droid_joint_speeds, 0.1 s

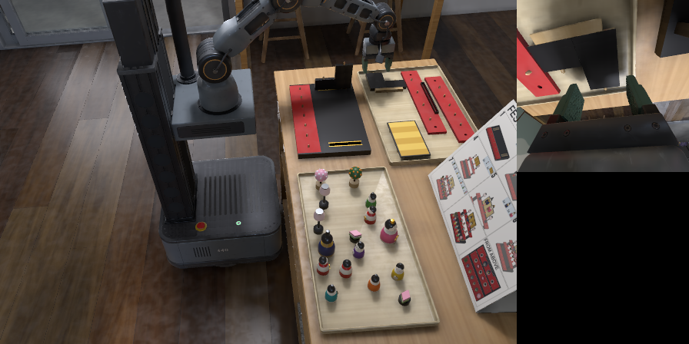R joints -4 43 73 0 62 97, 621 42 58, 2 1 -100, -100 4 -2, 69. Torso joints 349. Base. Camera 170 -1308 962, 0 70 -72, 100 -6 -6

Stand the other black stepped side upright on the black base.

[0.00, 0.07, -0.04, 0.02, 0.01, 0.00, 0.27, 0.000, 0.000, 0.000, 0.00]
